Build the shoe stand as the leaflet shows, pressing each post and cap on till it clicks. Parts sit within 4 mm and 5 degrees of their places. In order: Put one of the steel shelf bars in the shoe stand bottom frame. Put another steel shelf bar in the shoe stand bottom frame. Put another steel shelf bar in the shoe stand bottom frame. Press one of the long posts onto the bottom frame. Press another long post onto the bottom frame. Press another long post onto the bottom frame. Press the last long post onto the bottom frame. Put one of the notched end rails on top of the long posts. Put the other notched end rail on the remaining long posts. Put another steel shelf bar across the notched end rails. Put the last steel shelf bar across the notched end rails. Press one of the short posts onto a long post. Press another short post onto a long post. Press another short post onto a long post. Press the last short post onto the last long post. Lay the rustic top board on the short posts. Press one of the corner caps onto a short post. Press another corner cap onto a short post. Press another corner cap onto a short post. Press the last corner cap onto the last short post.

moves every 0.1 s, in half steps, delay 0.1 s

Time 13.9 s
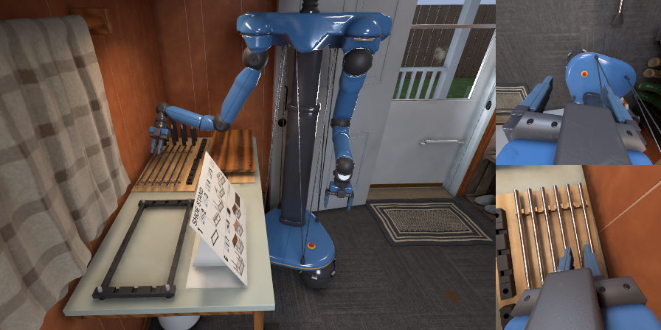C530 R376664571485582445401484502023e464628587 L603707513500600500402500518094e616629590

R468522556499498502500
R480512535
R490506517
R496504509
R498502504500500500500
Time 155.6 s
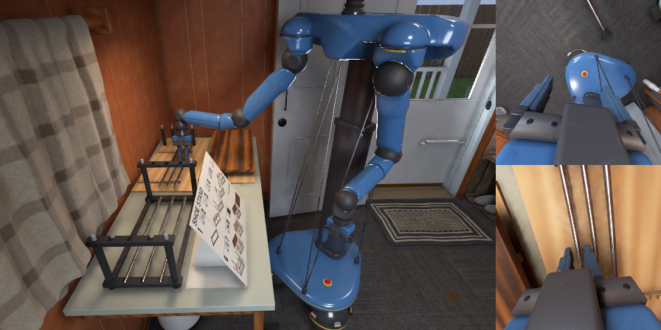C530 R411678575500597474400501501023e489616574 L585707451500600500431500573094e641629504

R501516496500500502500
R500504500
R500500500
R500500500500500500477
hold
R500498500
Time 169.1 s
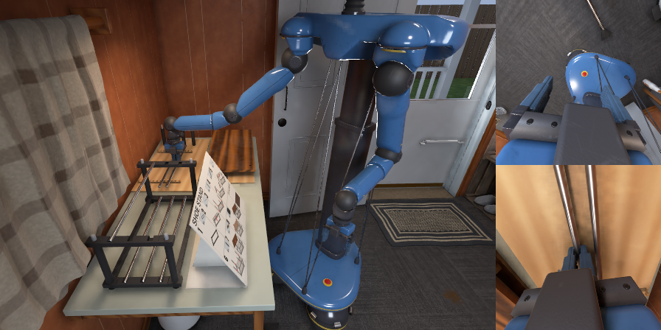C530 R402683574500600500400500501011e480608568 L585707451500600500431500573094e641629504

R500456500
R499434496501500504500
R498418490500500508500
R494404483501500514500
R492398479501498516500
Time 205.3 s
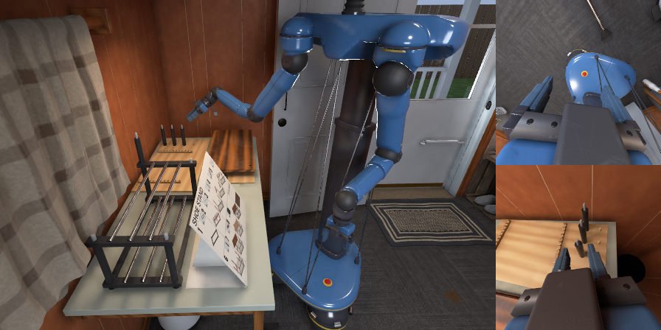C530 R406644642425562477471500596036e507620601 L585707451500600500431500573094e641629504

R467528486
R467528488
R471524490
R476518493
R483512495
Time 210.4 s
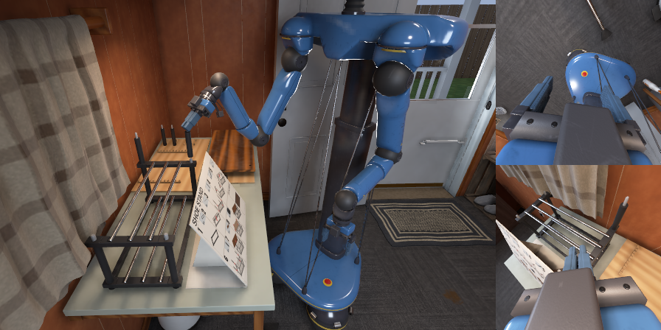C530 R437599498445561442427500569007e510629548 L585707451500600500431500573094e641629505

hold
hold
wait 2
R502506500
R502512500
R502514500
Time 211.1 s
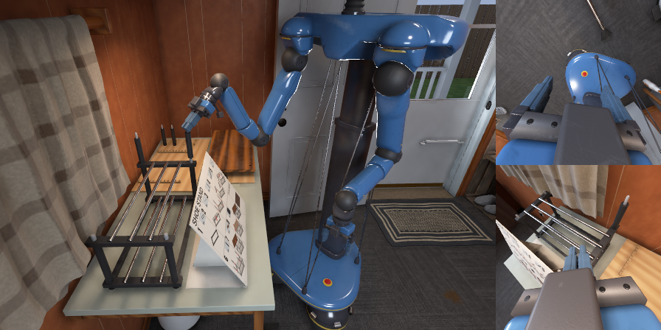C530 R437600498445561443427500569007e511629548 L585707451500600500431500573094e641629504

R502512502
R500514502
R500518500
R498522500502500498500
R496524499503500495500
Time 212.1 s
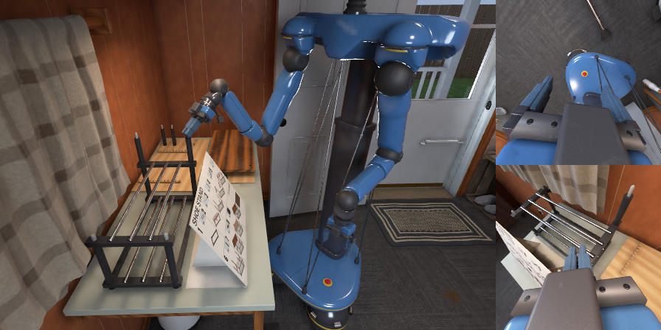C530 R437605498446562443427500569007e514631550 L586707451500600500431500573094e641629504

R496522501503500495500
R498512500502500498500
R500502500502500500500
R502494500500500502500
R502492502
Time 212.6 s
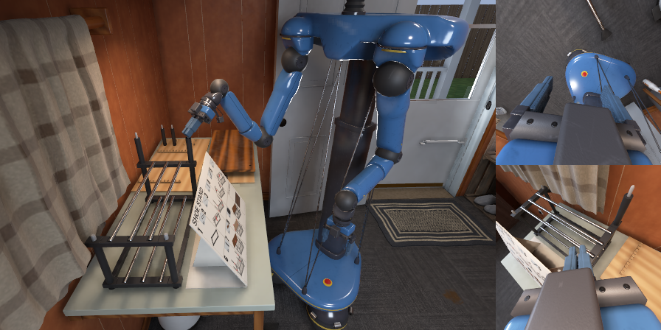C530 R437605498446562443427500569007e515631550 L585707451500600500431500573094e641629504

hold
hold
R502494502498500502529
R502498502
hold
R505496503
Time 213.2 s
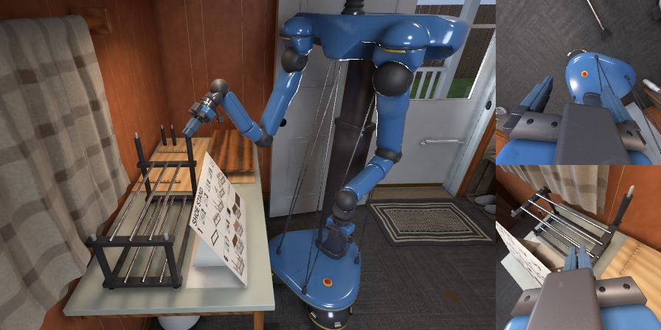C530 R437605498446561443427500569007e515631550 L585707451500600500431500573094e641629505

R513486514
R522478528
R523480550500504500500
R515490574500508500500
R504506591500512500500
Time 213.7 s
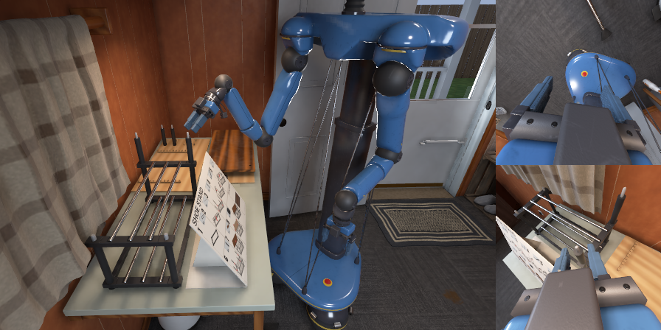C530 R441601504445561443428500570036e515632552 L585707451500600500431500573094e641629505

R494518599500516500500
R490524602500516500500
R492526602502516500500
R492526602502516500500
R492524602500516500500
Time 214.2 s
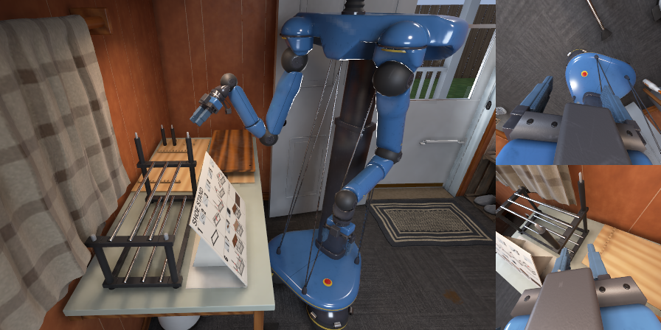C530 R440605532437561451438500579036e523635562 L585707451500600500431500573094e641629505

R492526602500518500500
R492526602500518500500
R492526602500516500500
R495524603502516500500
R495526603502516500500
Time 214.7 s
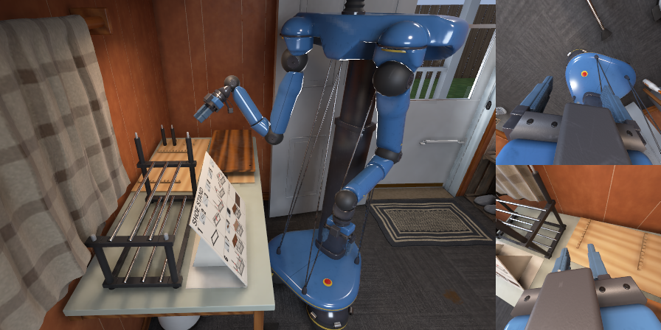C530 R437612560431561461451500587036e529636568 L585707451500600500431500573094e641629505

R495526603500516500500
R495524603500518500500
R495524603502518500500
R492526602502518500500
R492524602500516500500
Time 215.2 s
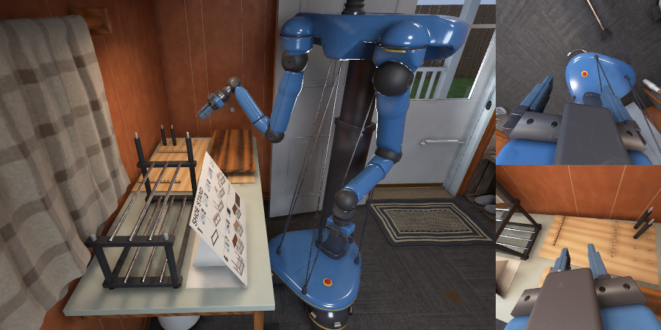C530 R436620589426561473465500594036e531636573 L585707451500600500431500573094e641629505

R495524603500516500500
R495524603502518500500
R495524603502518498500
R495526603500516498500
R497526603500516500500
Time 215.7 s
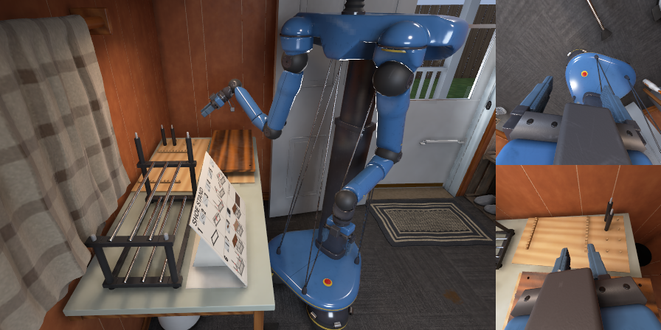C530 R434627618423561485481500598036e528634581 L585707451500600500431500573094e641629505

R497524603500518500500
R495524603502518500500
R494524601502516500500
R494524601500516500500
R495524603500518500500
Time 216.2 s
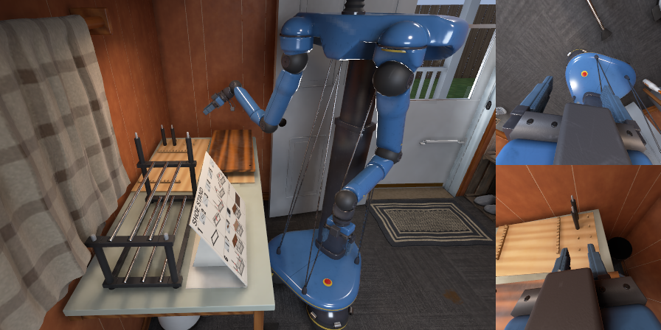C530 R432634647421561496496500600036e524630592 L585707451500600500431500573094e641629505

R495524603502518500500
R494524601502516500500
R494522599500516500500
R495520593500516500500
R496516570502512500500
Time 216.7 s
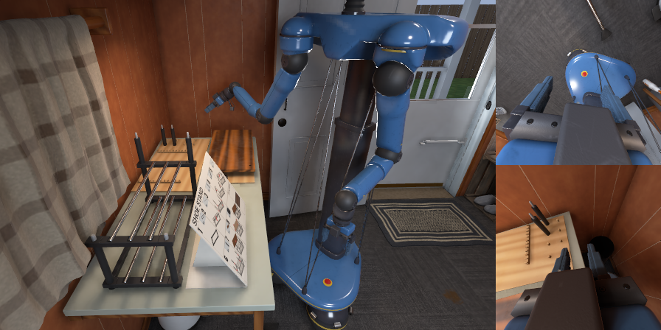C530 R431641676422561508511501599036e519623605 L585707451500600500431500573094e641629505

R497510546502508500500
R496504521
R499500504500502500500
hold
hold
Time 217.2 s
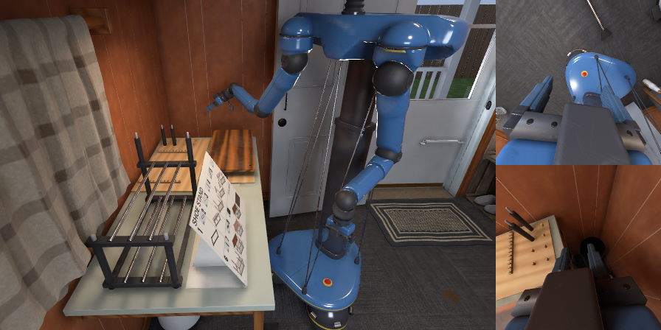C530 R430644687422561514518500598036e517618611 L585707451500600500431500573094e641629505

B501500501
B505500511
B512501528
B519502545
B524502553
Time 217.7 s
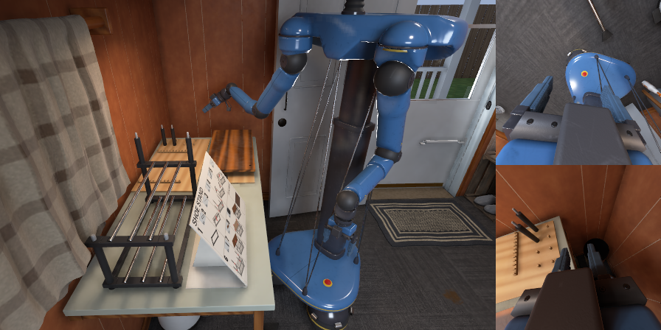C530 R423644680422561510514501599036e512618607 L587706450500600500429500570094e641629505

B524502552
B520502543
B511501527
hold
hold
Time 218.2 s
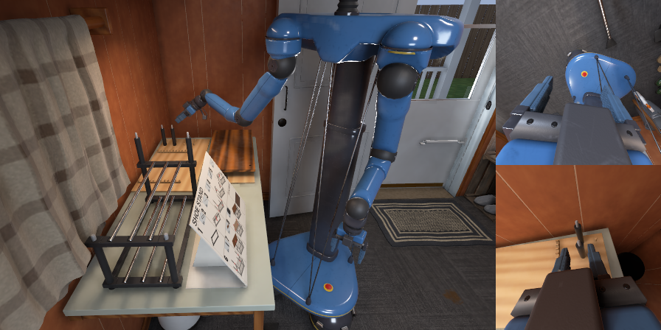C530 R391644638421562498497500600036e493618583 L592707440501600501418500557094e637629505

hold
hold
hold
hold
hold
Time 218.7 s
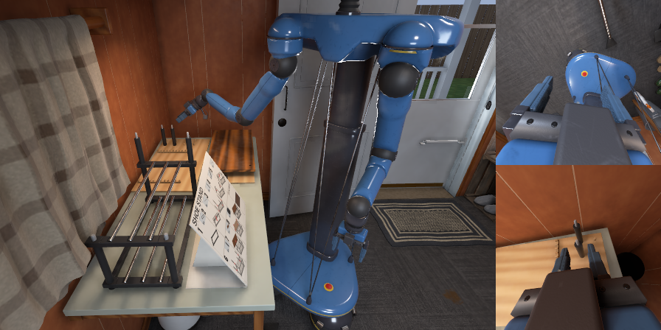C530 R392644640421561497497500600036e493618584 L593707442500600500418500557094e637629505

hold
hold
hold
R484514498
R466528498
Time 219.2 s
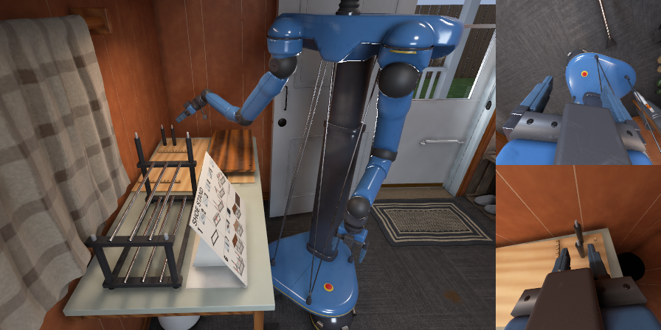C530 R392644640421561497497500600036e493618584 L593707441500600500418500557094e637629505

R458532498
R460534500
R466528502
R472520500
R486510498
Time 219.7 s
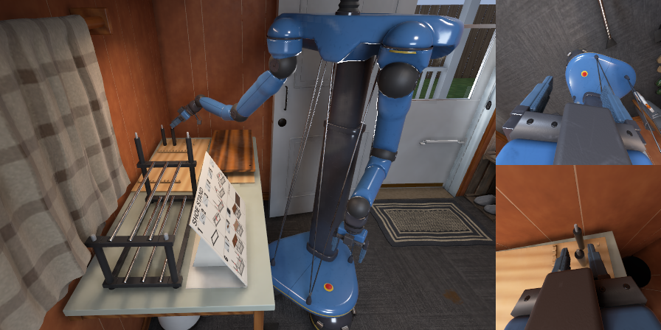C530 R382652640421561497497500600036e486612586 L593707441500600500418500557094e637629505

R496502498
hold
R502500500500502500464
hold
R500500500
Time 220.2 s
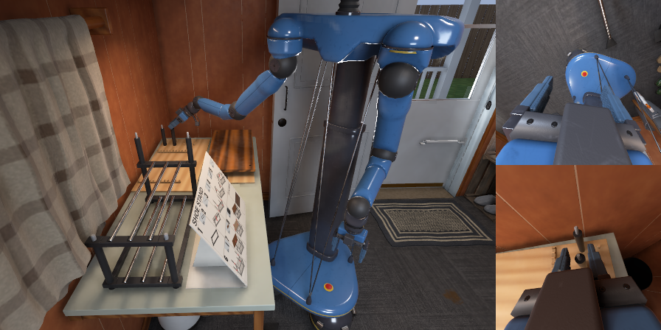C530 R380654639421561498497500600036e485611586 L593707441500600500418500557094e637629505

hold
hold
hold
hold
hold
R500478500
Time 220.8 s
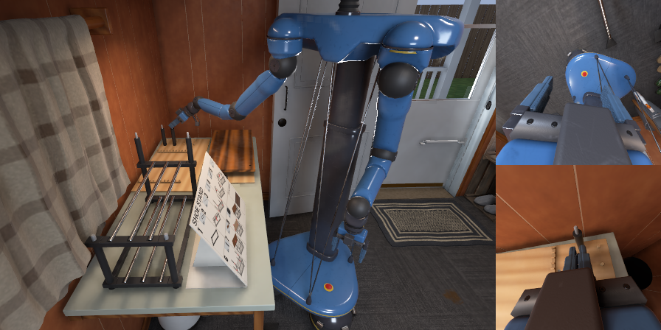C530 R380654639421561498498500600007e485611586 L593707441500600500418500557094e637629505

R500458496500498500500
R504446474500496500500
R506444446500494500500
R509448422500494500500
R509454408500492500500
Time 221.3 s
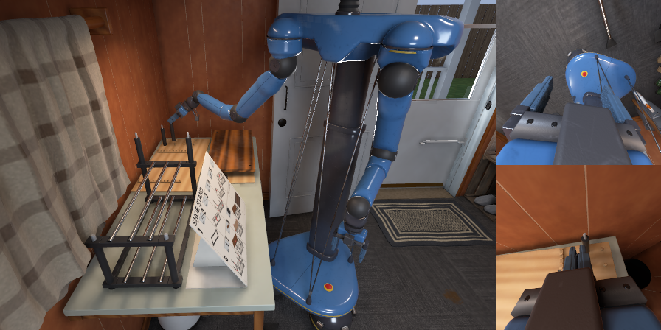C530 R381643633421562496495500600007e487615583 L593707441500600500418500557094e637629505

R511458400500490500500
R511458400500490500500
R513460400500490500500
R515462400498490500500
R517464398498488502500
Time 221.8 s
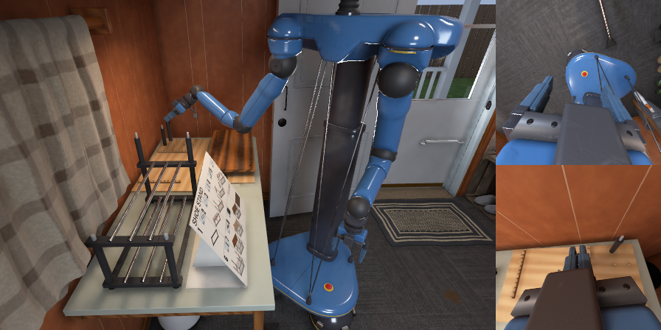C530 R385631607422562491487499599007e492624570 L593707441500600500418500557094e637629505

R519464398500488500500
R519466398500490500500
R519468398500490500500
R521468398500490500500
R521468398498490500500
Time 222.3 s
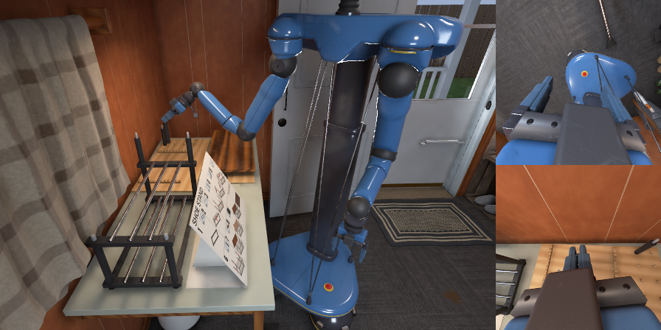C530 R390622579423562483478500598007e496629560 L593707441500600500418500557094e637629505

R521470398498490500500
R521470398500488500500
R523470398500488500500
R523470400500490500500
R523472400500490500500
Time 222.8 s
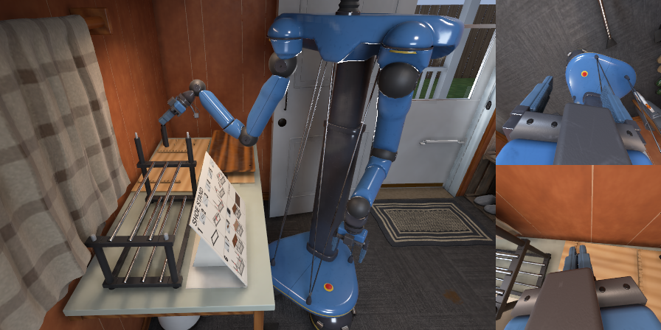C530 R397613550425562476469500595007e498631551 L593707441500600500418500557094e637629505

R523472398498490500500
R525470400498490500500
R525470400500490500500
R523472398500490502500
R523474398500490502500
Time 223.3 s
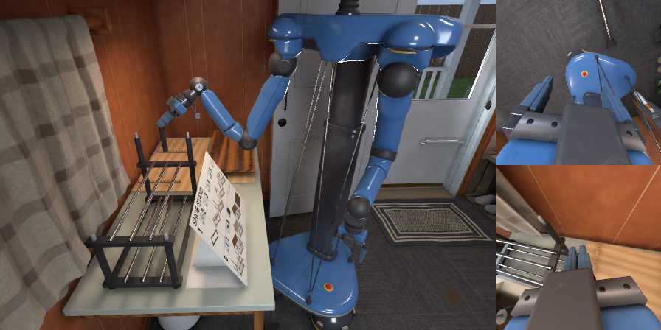C530 R404605522428562469461500592007e496631542 L593707441500600500418500557094e637629505

R523474398500490500500
R521474398498490500500
R519474398498490500500
R517478398500490500500
R515478396500490500500
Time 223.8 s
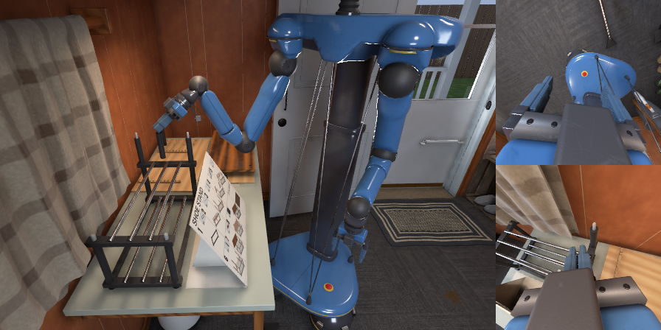C530 R410598494431561463453500588007e493628530 L593707441500600500418500557094e637629505

R515480396500490500500
R513480396500490500500
R509482396500490500500
R505484394500490500500
R503488394498490500500
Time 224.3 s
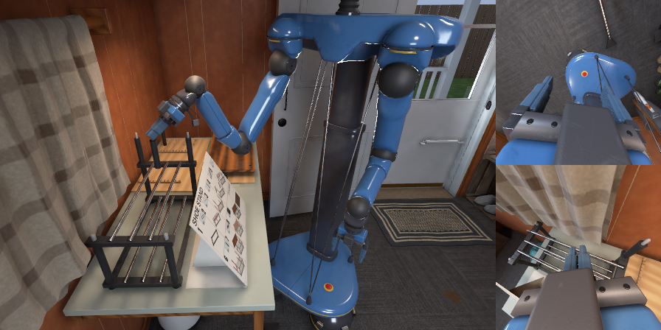C530 R414593464434562457445499583007e490623514 L593707441500600500418500557094e637629505

R499492394498490500500
R495494396500490500500
R487498398500490500500
R481504398498490500500
R475510398498490500500
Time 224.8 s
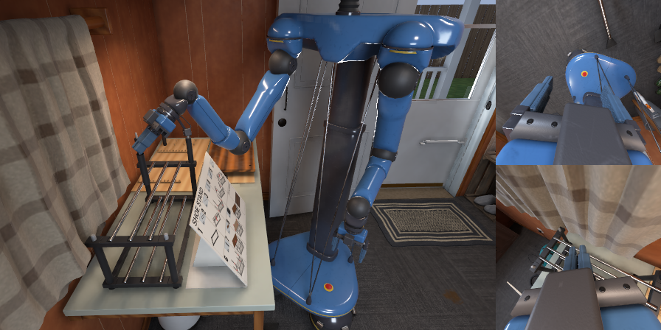C530 R413591435439562451437500578007e487614500 L593707441500600500418500557094e637629505

R469514400500490502500
R465514404500490502500
R465514404498490500500
R465514408498492500500
R463514416500492500500
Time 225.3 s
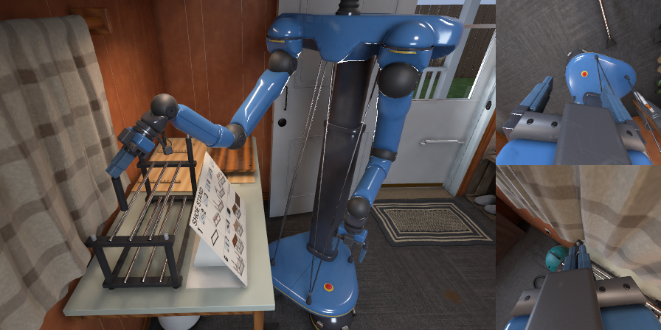C530 R404595406444562445430500572007e483601488 L593707441500600500418500557094e637629505

R459512438
R456510464
R460508484
R466504496
R472502498
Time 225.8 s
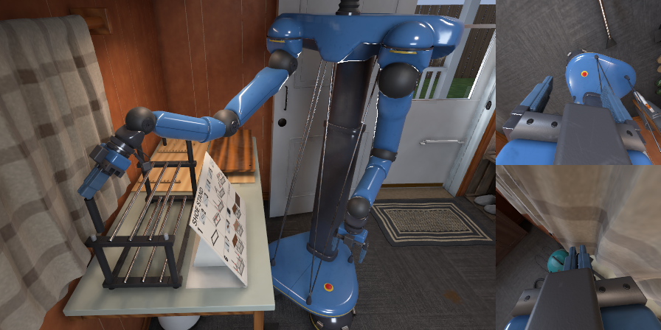C530 R394598390446562443428500569007e477585481 L593707441500600500418500557094e637629505

R478502498
R486502498
R492500500
R498500502500498500500
hold
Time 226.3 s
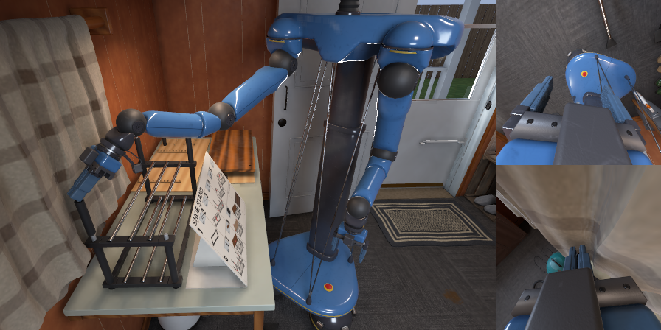C530 R389599389446562443428500569007e474579480 L593707441500600500418500557094e637629505

hold
R500500500
hold
hold
hold
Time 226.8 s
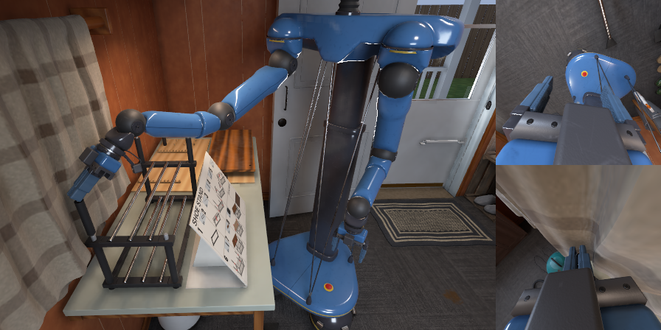C530 R389599389446562443427500568007e474579480 L593707441500600500418500557094e637629505

R502504500
R502510500
R502514500
R502514500
R502516500
R500518500
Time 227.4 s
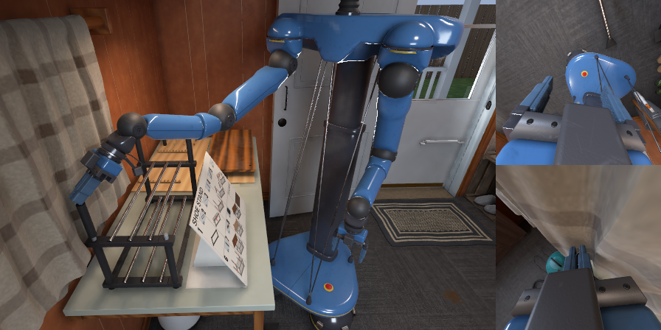C530 R389602389446562443427500568007e475581480 L593707441500600500418500557094e637629505

R500522500502500498500
R500524502504500496500
R502532504506500494500
R502546504
R502556504510500490500
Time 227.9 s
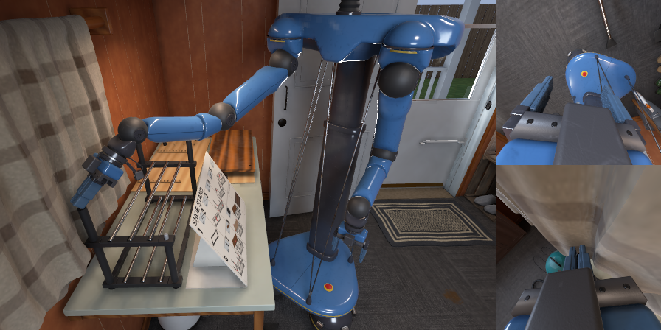C530 R389605389446562443427500568007e474580480 L593707441500600500418500557094e637629505

R500562504
R500564504
hold
hold
R500546502508500492500
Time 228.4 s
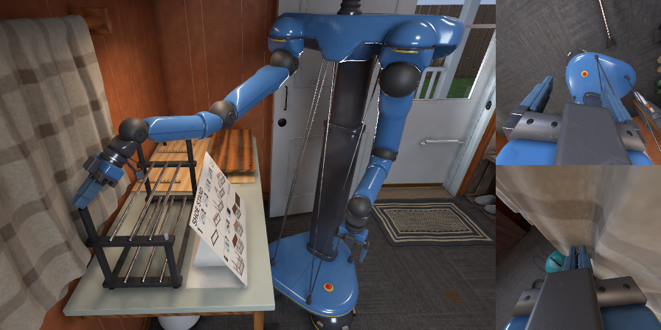C530 R390605389446562443427500568007e474579480 L594707442500600500418500557094e637629505

R498526500504500494500
R498508500502500498500
R500494500500500500500
R500490500
R500490500498500502500
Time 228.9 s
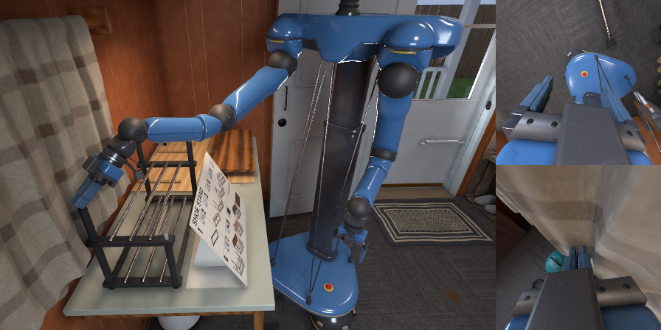C530 R390605389447562443427500568007e475581481 L593707441500600500418500557094e637629505

hold
hold
R500494500498500502515
R500496500
R500498500
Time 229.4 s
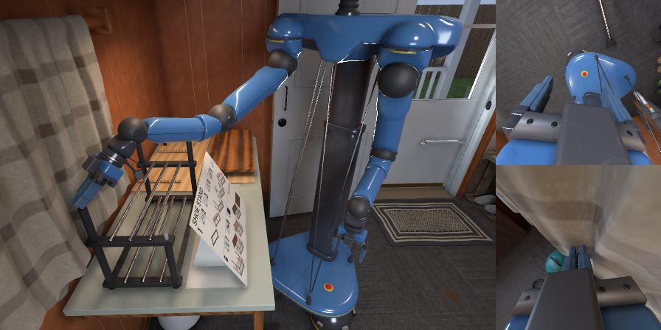C530 R390605389447562443427500568007e475581481 L593707441500600500418500557094e637629505

R502496502
R512484512
R524470528500502500500
R533464560500506498500
R535476588502510496500
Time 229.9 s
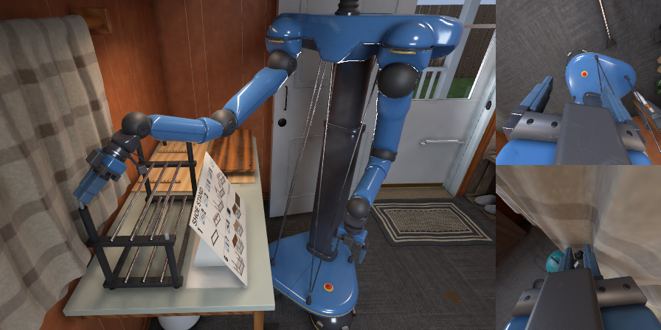C530 R392601393446562443428500569022e476586482 L593707441500600500418500557094e637629505

R525488604504514494500
R515498608504516490514
R513504610504516490500
R515504612504516490500
R517502612506516490500
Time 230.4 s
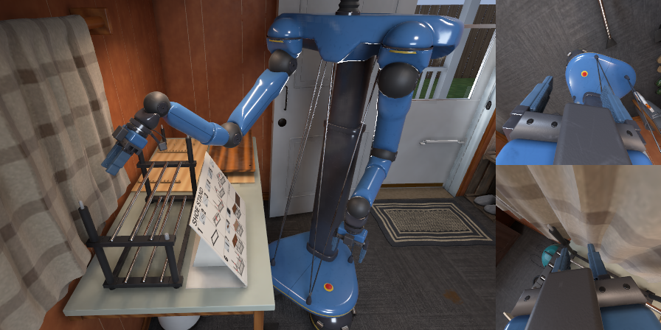C530 R398597422443566452438503578036e480603493 L593707441500600500418500557094e637629505

R517502612506518490500
R515504614504518492500
R509506614504518492500
R505510612504518492500
R503512612504518494500
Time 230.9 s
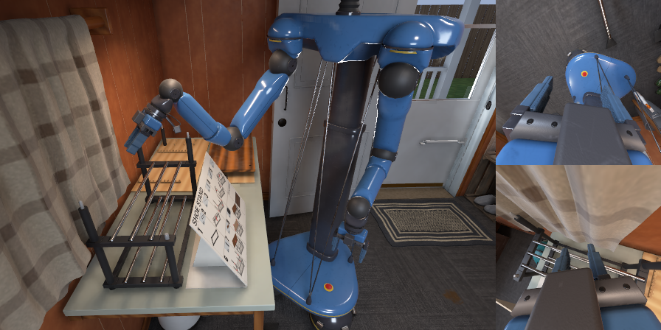C530 R401597453441572464452504587036e481612505 L593707441500600500418500557094e637629505

R501514614504518496500
R497516614504518496500
R495518612502518498500
R493520612502518500500
R489522610502518500500
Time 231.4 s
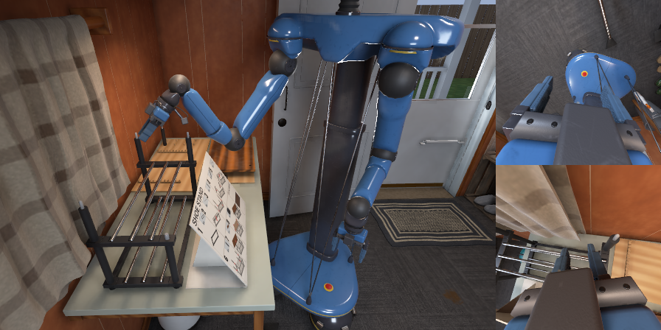C530 R401601484437574475467504594036e482619518 L593707441500600500418500557094e637629505

R487522610502516500500
R485522608502516502500
R483522608502518504500
R483524608502518504500
R481526606502518504500
